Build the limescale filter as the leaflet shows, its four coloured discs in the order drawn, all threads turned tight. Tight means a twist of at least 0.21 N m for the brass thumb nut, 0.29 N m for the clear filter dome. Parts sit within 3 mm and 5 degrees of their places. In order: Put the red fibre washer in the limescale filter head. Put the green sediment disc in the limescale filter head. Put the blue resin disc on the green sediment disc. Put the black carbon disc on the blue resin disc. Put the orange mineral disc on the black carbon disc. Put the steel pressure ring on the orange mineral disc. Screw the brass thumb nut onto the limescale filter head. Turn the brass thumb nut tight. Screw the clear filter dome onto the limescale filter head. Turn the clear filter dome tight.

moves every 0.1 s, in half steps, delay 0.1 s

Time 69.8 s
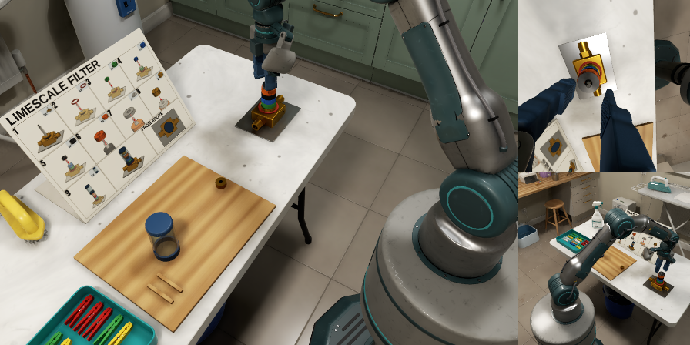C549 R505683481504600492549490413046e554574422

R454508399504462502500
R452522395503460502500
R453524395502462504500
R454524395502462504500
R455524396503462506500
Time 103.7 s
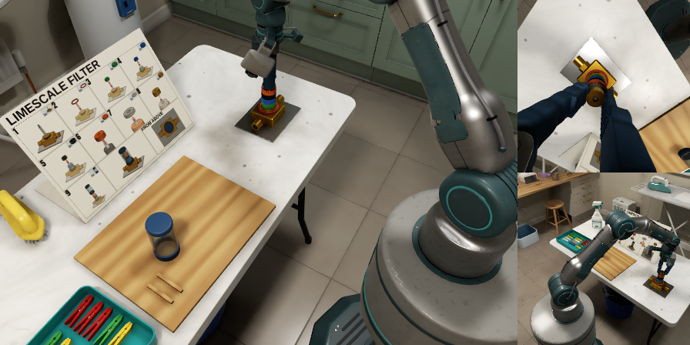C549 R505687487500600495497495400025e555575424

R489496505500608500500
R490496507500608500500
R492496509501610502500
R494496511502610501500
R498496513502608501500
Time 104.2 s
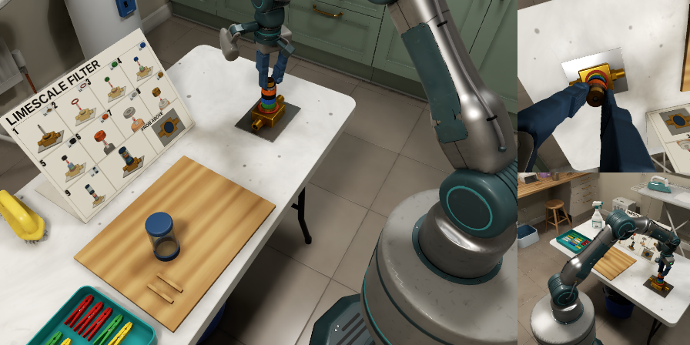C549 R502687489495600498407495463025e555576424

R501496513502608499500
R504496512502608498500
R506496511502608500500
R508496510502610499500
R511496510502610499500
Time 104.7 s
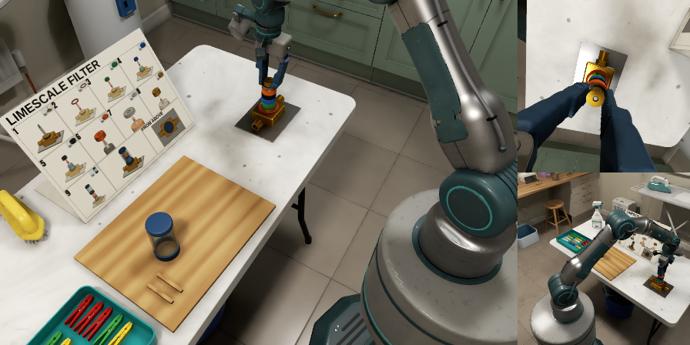C549 R502687492495600502415495552025e555575424

R513496507501608499500
R514496504499608497500
R515496501499610497500
R514496498500610498500
R514496495500610498500
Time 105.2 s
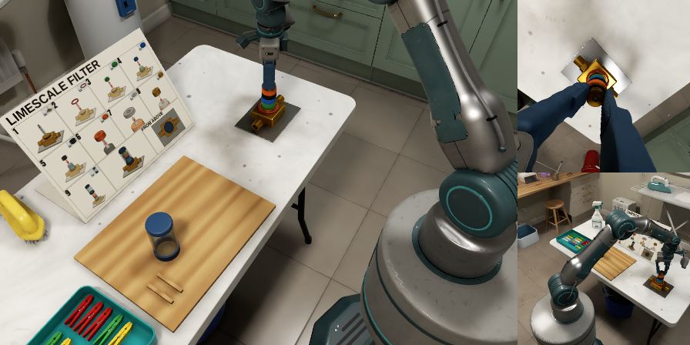C549 R505687494500600505502495600025e555575424

R512496493499602498500
R509496495499562498500
R505496496500522500500
hold
hold
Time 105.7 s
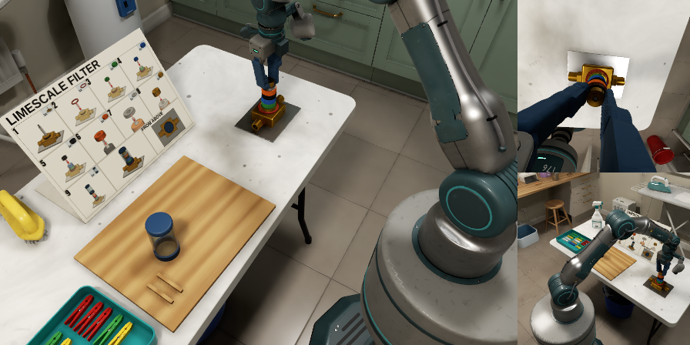C549 R507687493503600504566495575025e555575424

R501496499499498499510
hold
hold
hold
R501498499500498500500
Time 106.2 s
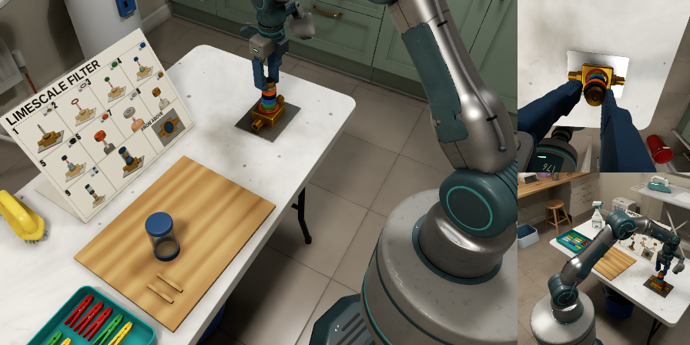C549 R507687493504600504566495575035e555575424

R501498501500490500500
R501498504500474500500
R497498505500438500500
R491498505501406502500
R486498503501394502500
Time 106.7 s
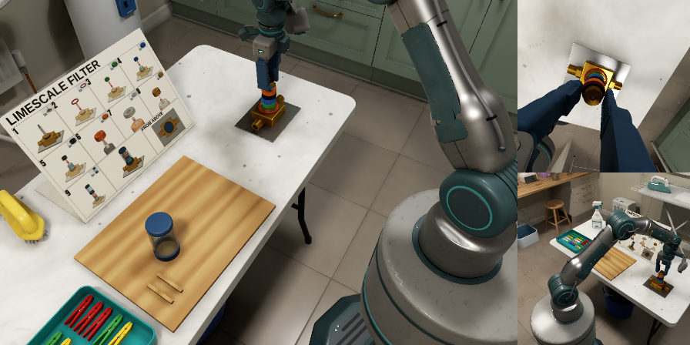C549 R506687495502600505537495593035e555576424

R485498498500392500500
R485498495500392502500
R485496492500392502500
R489496490499390502500
R489498487499390502500
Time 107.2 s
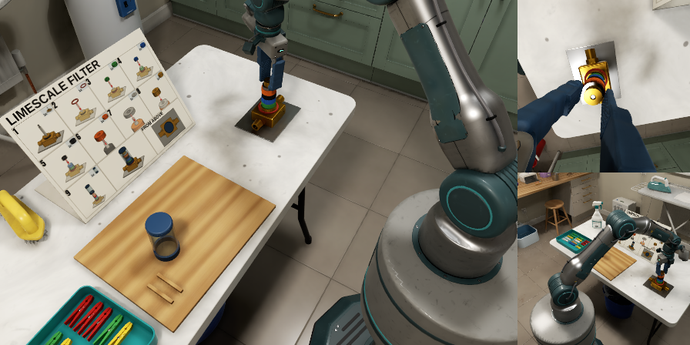C549 R502687494497600504439495579035e554576424

R492498485500392500500
R494498482501392502500
R498496481499392503500
R502496483498392500500
R504498484500390500500
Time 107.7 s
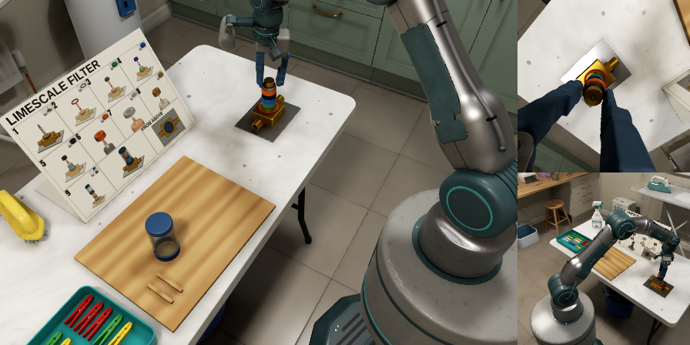C549 R501687490495600499401495487035e554576424

R508498483500396502500
R511496490499422502500
R511496498500450500482
R506498500500476500500
hold
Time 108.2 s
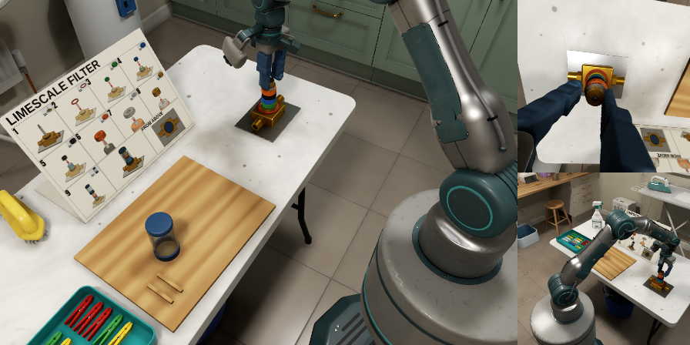C549 R503687488496600496435495424034e555575424

hold
R500498497500500500500
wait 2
R497498503500546500490
R495498507500592500500
R495498509500606500500
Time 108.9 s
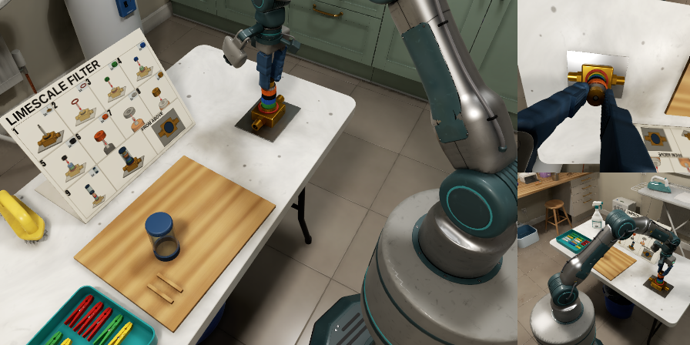C549 R502687488496600496426495433025e555575424

R497498510501606498500
R501498511501608498500
R503496510500608500500
R505496509502608500500
R507496508502602499500
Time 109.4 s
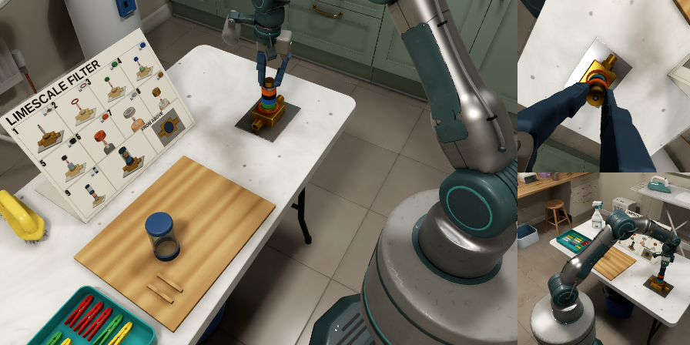C549 R502687491495600501404495529025e555576424

R506496506502576499500
R505496503500548500500
R504496501500536500500
R504496501500534500500
R503496499500528500500
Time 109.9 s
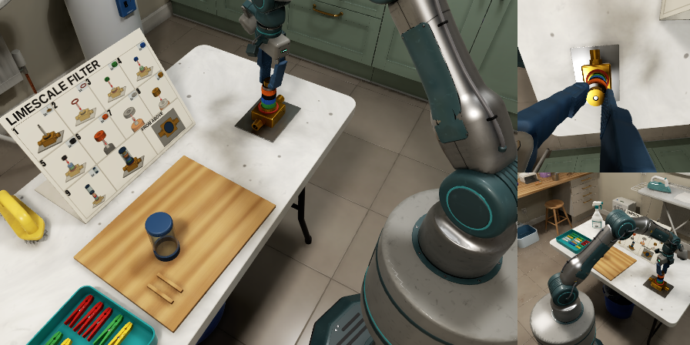C549 R503687493496600504438495579025e555575424

R502496501500522500500
hold
R500496500500506500500
hold
hold
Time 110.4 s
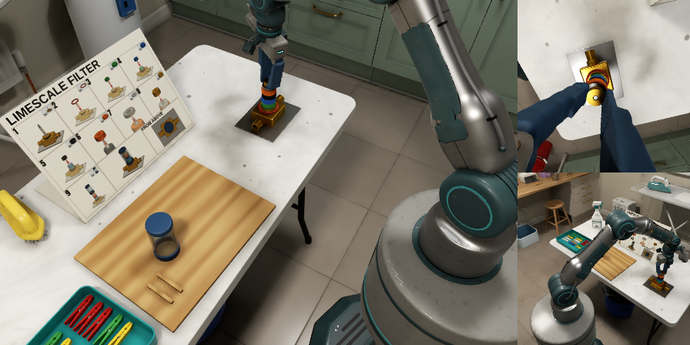C549 R503687493498600504454495589025e555576424

R501496498502502501510
hold
hold
hold
R501498498
